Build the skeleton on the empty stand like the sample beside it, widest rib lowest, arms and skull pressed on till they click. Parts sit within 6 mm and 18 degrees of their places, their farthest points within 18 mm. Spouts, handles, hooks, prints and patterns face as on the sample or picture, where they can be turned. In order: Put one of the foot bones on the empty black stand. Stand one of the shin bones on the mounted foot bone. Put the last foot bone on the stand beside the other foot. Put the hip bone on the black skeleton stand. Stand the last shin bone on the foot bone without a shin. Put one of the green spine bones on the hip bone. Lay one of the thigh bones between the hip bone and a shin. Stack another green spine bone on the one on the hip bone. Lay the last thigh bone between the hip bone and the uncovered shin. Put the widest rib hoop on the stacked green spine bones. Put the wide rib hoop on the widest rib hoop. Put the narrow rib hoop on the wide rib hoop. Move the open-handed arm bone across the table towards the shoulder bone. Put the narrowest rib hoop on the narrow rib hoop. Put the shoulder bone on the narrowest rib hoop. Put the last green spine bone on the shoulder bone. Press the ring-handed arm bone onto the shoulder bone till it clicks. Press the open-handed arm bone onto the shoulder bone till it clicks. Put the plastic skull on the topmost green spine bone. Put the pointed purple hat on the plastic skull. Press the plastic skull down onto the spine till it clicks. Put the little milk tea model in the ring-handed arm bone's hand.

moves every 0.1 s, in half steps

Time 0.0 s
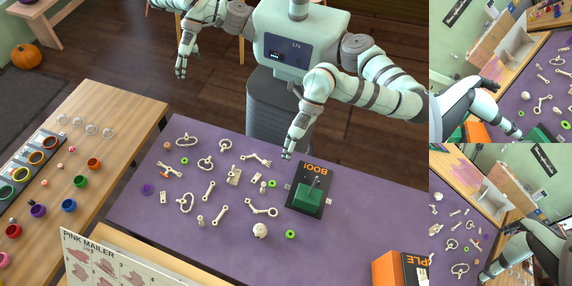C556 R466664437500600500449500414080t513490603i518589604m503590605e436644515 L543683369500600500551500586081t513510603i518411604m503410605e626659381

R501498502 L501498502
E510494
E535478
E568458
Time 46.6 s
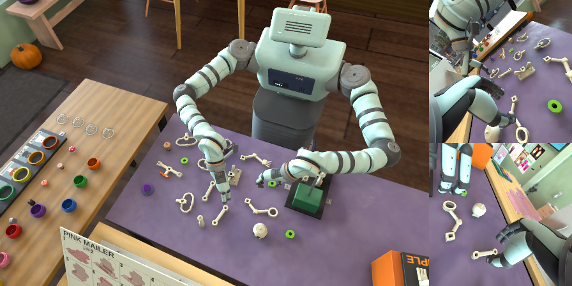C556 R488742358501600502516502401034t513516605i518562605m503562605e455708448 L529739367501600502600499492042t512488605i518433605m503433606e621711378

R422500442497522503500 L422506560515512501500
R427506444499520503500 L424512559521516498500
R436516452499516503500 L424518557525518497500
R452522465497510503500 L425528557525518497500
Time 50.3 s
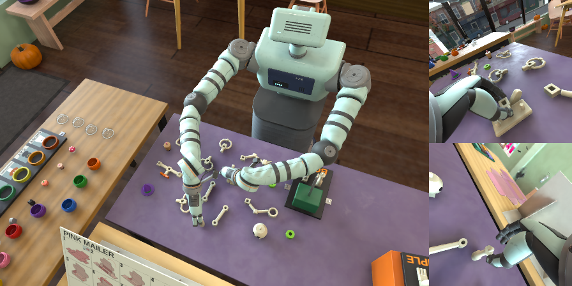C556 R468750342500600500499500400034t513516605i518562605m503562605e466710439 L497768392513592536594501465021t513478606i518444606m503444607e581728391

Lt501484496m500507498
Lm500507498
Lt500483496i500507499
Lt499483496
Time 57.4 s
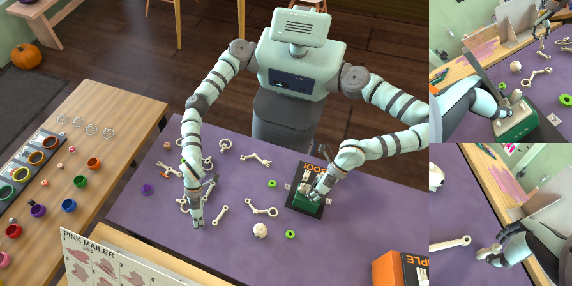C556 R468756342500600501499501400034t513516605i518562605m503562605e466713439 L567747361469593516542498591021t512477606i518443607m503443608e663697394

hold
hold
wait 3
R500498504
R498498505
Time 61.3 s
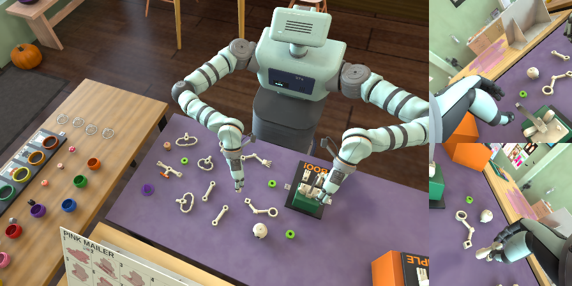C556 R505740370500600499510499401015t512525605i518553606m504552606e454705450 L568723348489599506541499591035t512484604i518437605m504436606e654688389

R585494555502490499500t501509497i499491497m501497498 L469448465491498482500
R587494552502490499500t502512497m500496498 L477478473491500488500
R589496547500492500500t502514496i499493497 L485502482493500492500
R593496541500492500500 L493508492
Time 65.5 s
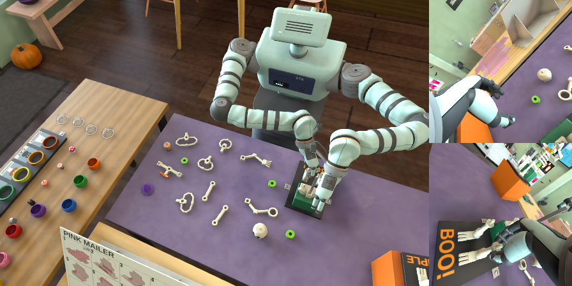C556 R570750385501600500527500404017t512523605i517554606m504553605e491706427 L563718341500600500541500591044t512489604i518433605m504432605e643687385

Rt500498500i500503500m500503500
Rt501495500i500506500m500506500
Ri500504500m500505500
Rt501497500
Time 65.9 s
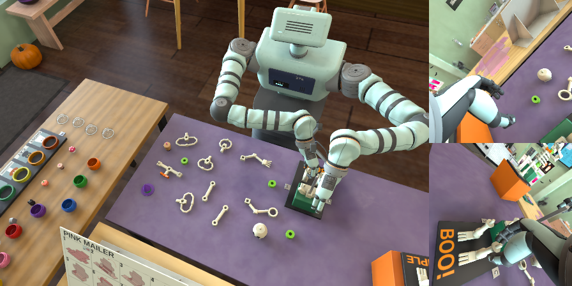C556 R570750385501600500527500404025t512520605i517559606m504558605e491706427 L563718341500600500541500591044t512489604i518432605m504432605e643687385

hold
hold
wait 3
R497490503
R494476502
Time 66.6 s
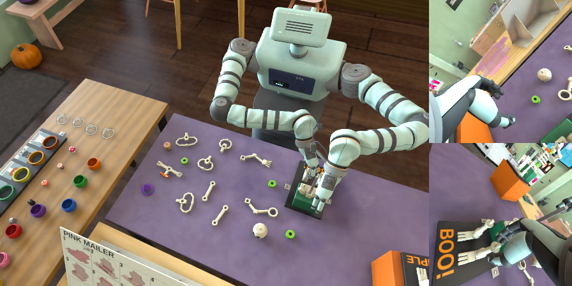C556 R570749385501600500527500404028t513518605i517560606m504560605e491706427 L563718341500600500541500591044t512489604i518432605m504432605e643687385

R479464502497496499500
R457462499497492499500
R432470496500488500500 L490500506
R414484494501482502500 L472508511501502502500
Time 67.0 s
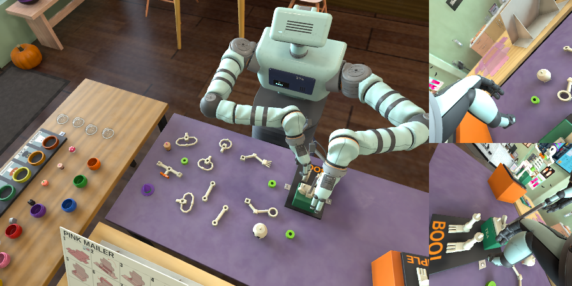C556 R559743384501600499535499406029t513518605i517560606m504560605e482703430 L562719341499600500541500591044t512489604i518432605m504432605e643687384

R403498492500478500500 L455518517501504504500
R398508492500476500500 L444526526502506506500
R401516493501474502500 L440536538505508509500
R403520492501472502500 L440544551507512512500
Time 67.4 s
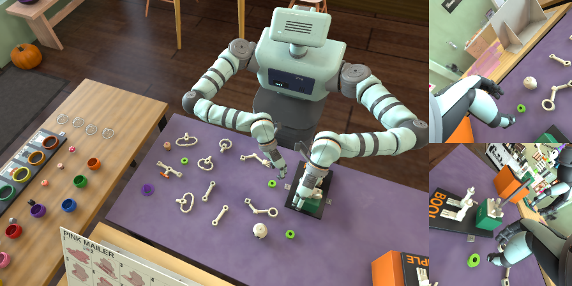C556 R537746382501600500552499415029t513518605i517560606m504560605e464709440 L549727348494600504546499589044t512489604i518432605m504432605e637690382

R403520492500470500500 L448550561508514514500
R404522494500470500500 L458554568508514516500
R404524494499470503500 L470556574508514516500
R403522492499470503500 L482556576510516515500
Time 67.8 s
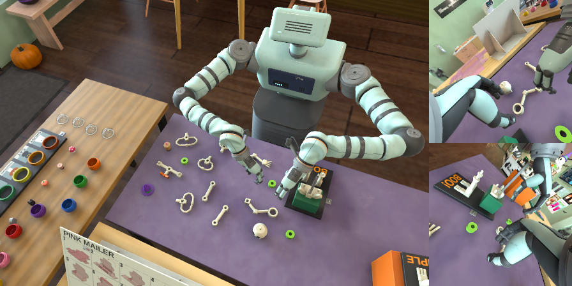C556 R515751380501600499570499429029t513518605i517560606m504560605e453715452 L540739363483598511555500583044t512489604i518432605m504432605e635699380

R405522492501470502500 L488560575511514513500
R405524492501470502500 L489564573511514513500
R405524492498472501500 L492564563509512512500
R405526492498474501500 L494564552507510508500e503546503
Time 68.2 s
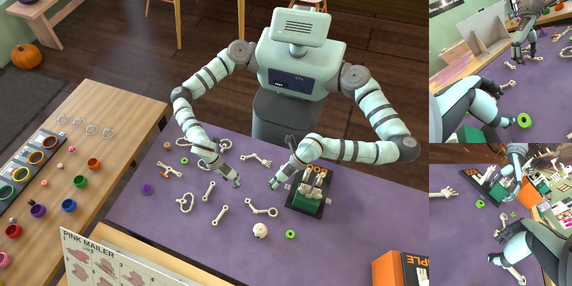C556 R493757378501600500584499445029t513518605i517560606m504560605e449719457 L538754378476595520563500578044t512489604i518432605m504432605e638709381

R410526494499478503500 L495556538507506506500
R421524494499482503500 L498546522504504505500
R436520495499488503500 L500530511
R454516496501492502500 L501514504
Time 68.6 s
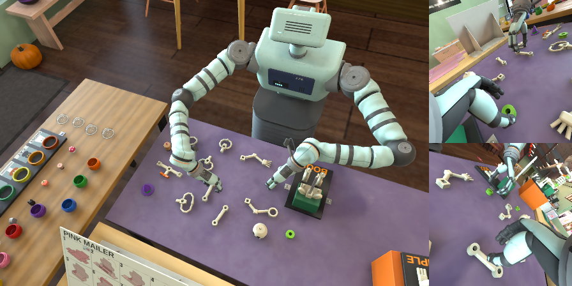C556 R477763376501600499590499456029t513518605i517560606m504560605e450722457 L537763382474594523565500576044t512489604i518432605m504432605e638717382

R472512500
R487506501 L501498502
L501498502
R501498502
hold
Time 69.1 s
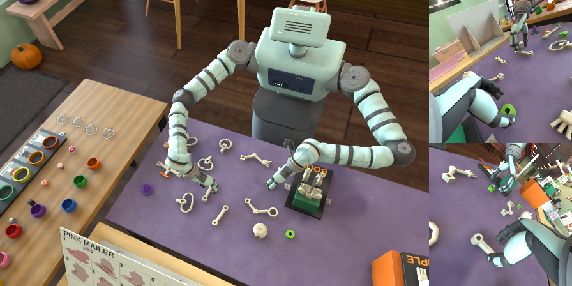C556 R474765376501600500590499457029t513518605i517560606m504560605e451723456 L537764382474594523565500576044t512489604i518432605m504432605e638717382

hold
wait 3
R503496503 L503496501
hold
R503496501
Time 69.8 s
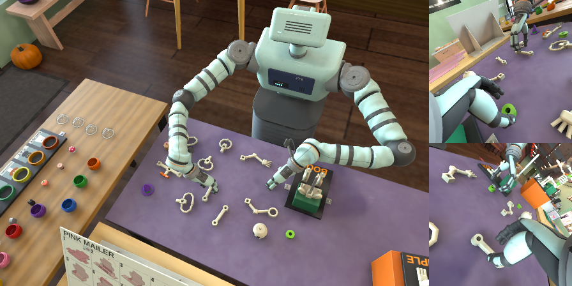C556 R474765376500600500590499457029t513518605i517560606m504560605e451723456 L537764382474594523565500576044t512489604i518432605m504432605e638717382

hold
hold
L501512502t500497500i500503500m500502500
L501526502498500501500t500495500i500505500m500505500
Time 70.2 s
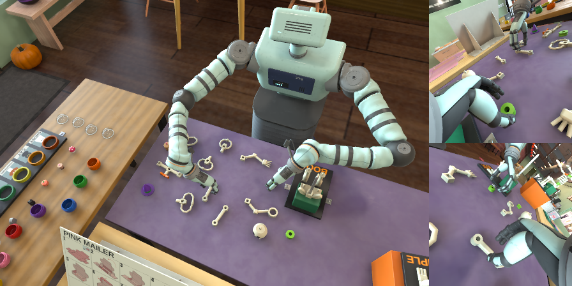C556 R474765376501600500590499457029t513518605i517560606m504560605e451723456 L537765382474594523565500576043t512489604i518433605m504432605e638718382

L503526501t500495500
L502518499t500496500i500504500m500505500
L501510502i500502500m500501500
L501504502t501491499i500505500m500502500
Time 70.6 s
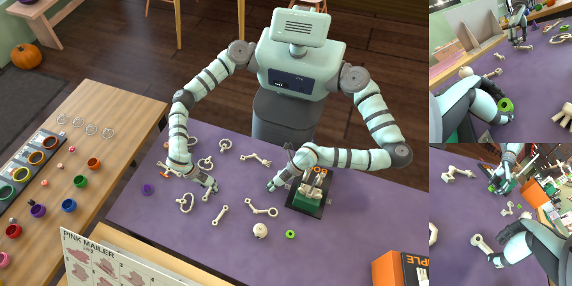C556 R474765375500600500590499457029t513518605i517560606m504560605e451723456 L537770382474594522565500576032t512483604i518438605m504438605e638721383

L501500502t500499500i500501500m499500500
Lt501493499i500505499m500504500
Lt500503500i500499500m500501500
hold
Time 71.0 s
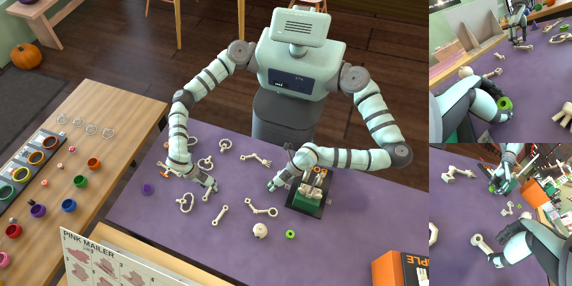C556 R474765376501600500590499457029t513518605i517560606m504560605e451723456 L537770382474594522565500576027t513480604i518441605m504440605e638722383

Lt500496501i500503501m500506501
Lm500505501
Lt501495500i500503500
Lt501494499i500502499
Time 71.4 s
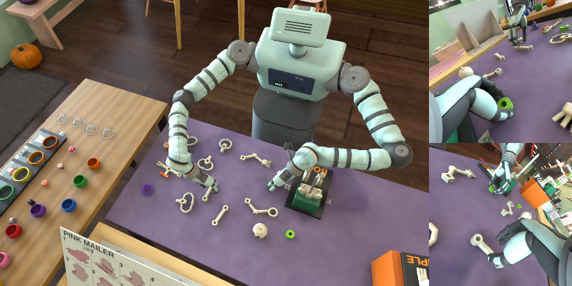C556 R474765376501600500590499457029t513518605i517560606m504560605e451723456 L537770382474594522565501576024t513479605i518442606m504442606e638722383

Lt501491499i500503499
Lt501489498i499504499
Lt500488498i499505499
Lt500490498i499506498
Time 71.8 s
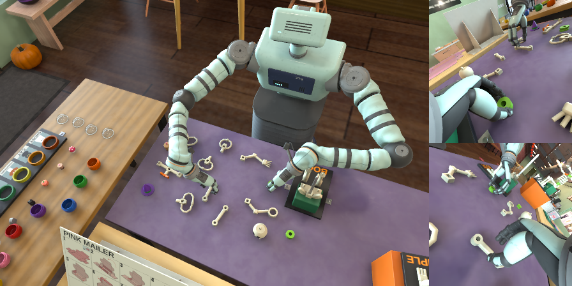C556 R474765376501600500590499457029t513518605i517560606m504560605e451723456 L537770382474594522565501576023t514477605i517442606m503442606e638722383

Lt499491498i500508498
hold
hold
L501486502
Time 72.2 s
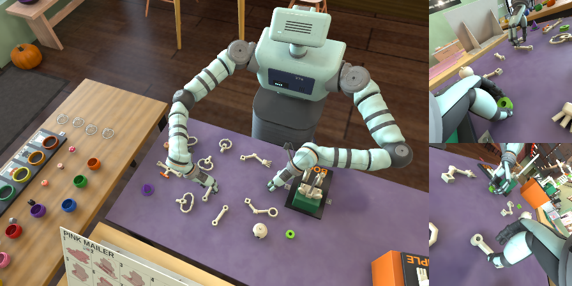C556 R474765376501600500590499457029t513518605i517560606m504560605e451723456 L537770382474594522565500576023t513478605i518443605m503442606e638722383

L503470501
L504450499t499498499i500501500
L507434497t499496498
L512418493500502500500i500502500
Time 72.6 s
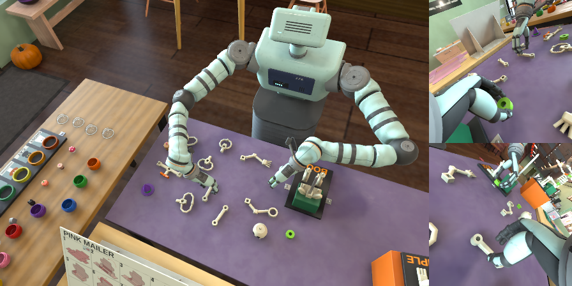C556 R474765376501600500590499457029t513518605i517560606m504560605e451723456 L538758381474594522565500576024t512478605i518442605m503442606e639715382

L519408488t500493497i499503500
L526406484500502500500t500491497i499505499
L531408480500504500500t501489497
L534410476
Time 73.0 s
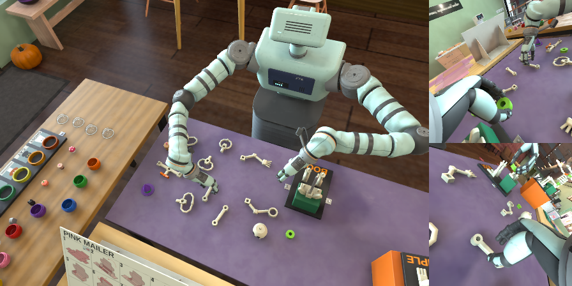C556 R474765376501600500590499457029t513518605i517560606m504560605e451723456 L544738376475594522567500574023t512477604i517442606m503441607e645702383

L539414472502502499500
L543416468500504500500
L545420468
L549424466500502500500
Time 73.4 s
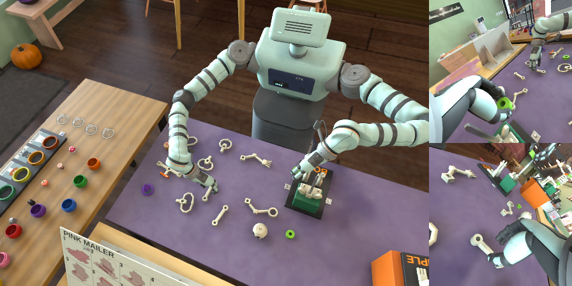C556 R474765376501600500590499457029t513518605i517560606m504560605e451723456 L554720369475594523568501573023t512477604i517442606m503441607e653692388

L550426463
L548438464500502500500
L546456469
L534484478
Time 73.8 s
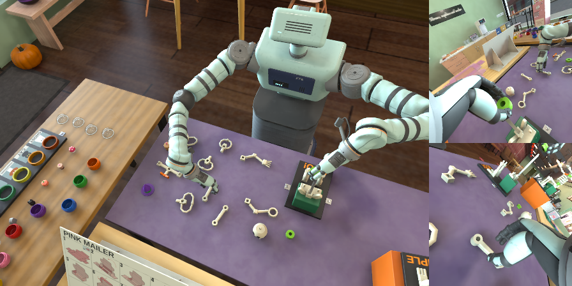C556 R474765375501600500590499457029t513518605i517560606m504560605e451723456 L564709361475594523569501572023t512477604i517442606m503441607e659688393

L520510486
L509514495
L503506501
L501502502
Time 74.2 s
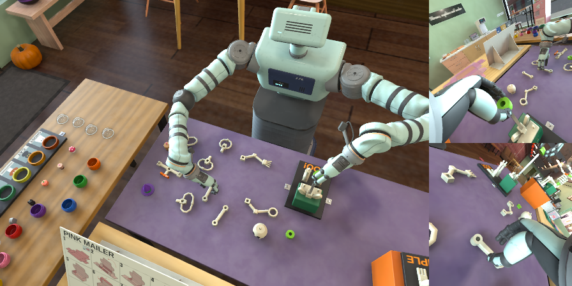C556 R474765375500600500590499457029t513518605i517560606m504560605e451723456 L566712360475594523569500572023t512477604i517442606m503441607e660689394

hold
hold
hold
R500512504t500507500i500493500m499495500 L504498509490500506500
R500524506 L505502513481502512500
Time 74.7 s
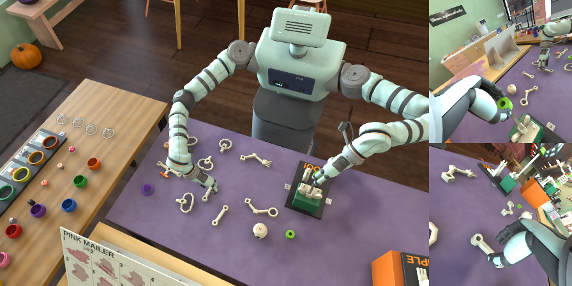C556 R474766376501600500590499457026t513520605i517558606m504559605e451723456 L566712360473594520569504572023t512477604i517442606m503441607e662689395

R500522506499500503500m500495500 L504502511484502508500
R500518504t500504499i500496499m500499500 L502502506
R499512503500500500500t500501500i500499500m500498500 L499504503
R501504502 L499506503
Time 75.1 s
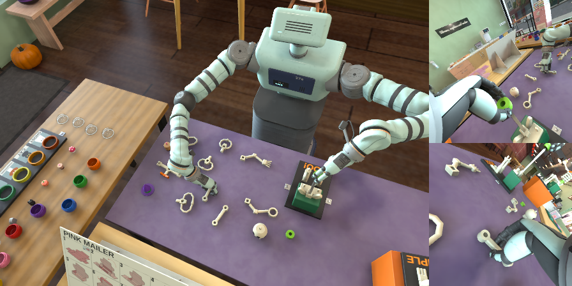C556 R474771376500600500590500457014t513526604i517552605m503555605e452726457 L567713361470594514569512571023t512477604i517442606m503441607e665689397

R501500502 L501508502
Ri501501500 L501508502
L501514502502500499500
Ri501502500 L499522503504500499500
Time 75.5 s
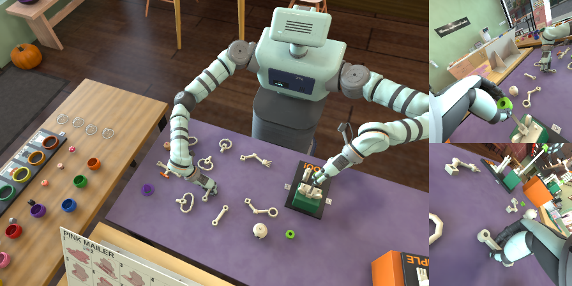C556 R474771376500600500590500457014t513526605i518552606m503553605e452726457 L567716361470594514569511571023t512477604i517442606m503441607e665690397

L498536501505500496500
Rt500500499 L500550500509502495500e491514488
L501562502e495518493
Ri499501500 L499568503e498522494
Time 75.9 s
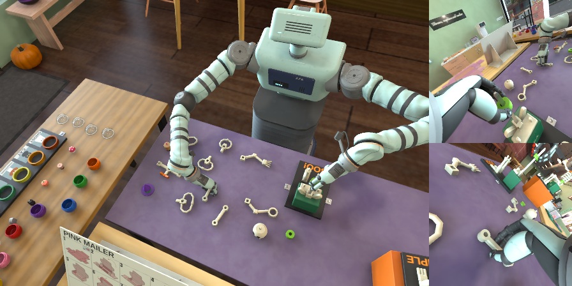C556 R474771376500600500590500457015t513526604i518553605m503553605e452726457 L567728361473594519570506571023t512477604i517442606m503441607e664693396

L499564503e497528493
Rt500500501 L501558502e497526493
Ri500499500 L501546502
L501528502
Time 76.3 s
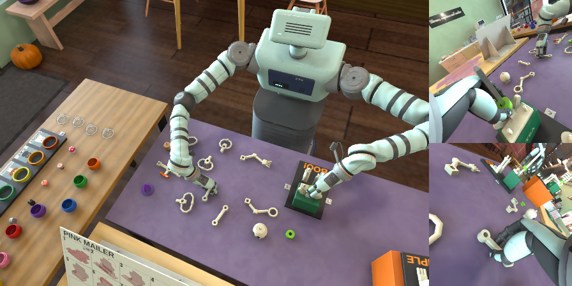C556 R474771376500600500590500457014t513526605i517553605m503553605e451726457 L567741361473594519570506571023t512477604i517442606m503441607e665697395

Rt499500500 L501518502
L499510503
hold
hold
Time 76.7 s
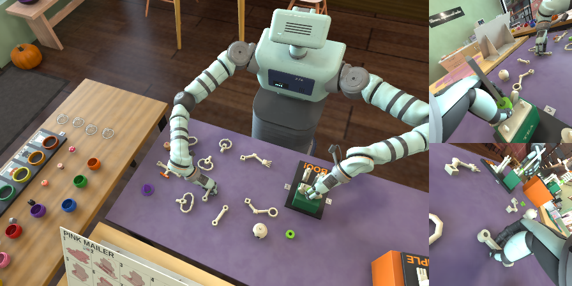C556 R474771376500600500590500457014t513526605i518552605m503553605e451726457 L567744361473594519570506571023t512477604i517442606m503441607e665699395

Ri500501500 L501498502
Rt499499500
hold
R501498502
Rt499505500i500495500m500495500
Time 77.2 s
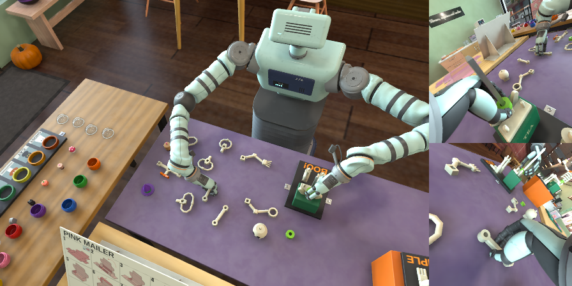C556 R474771376500600500590500457014t513526604i518553605m503553605e451726457 L567744361473594519570506571023t512477604i517442606m503441607e665699395

Rt500510499i501495500m500494500
Ri501496500m500494499
Rt501507499i501499500m500493498
Rm501492497
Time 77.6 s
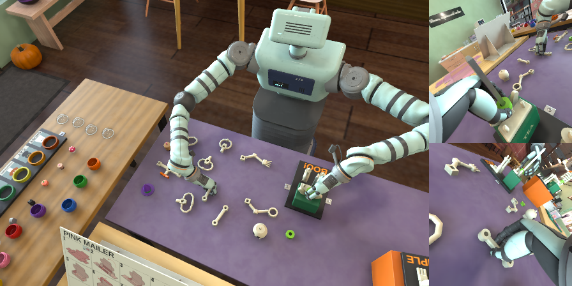C556 R474771376500600500590500457008t513529605i519551606m503549606e451726457 L567744361473594519570506571023t512477604i517442606m503441607e665699395

Ri500498499
hold
hold
hold
hold
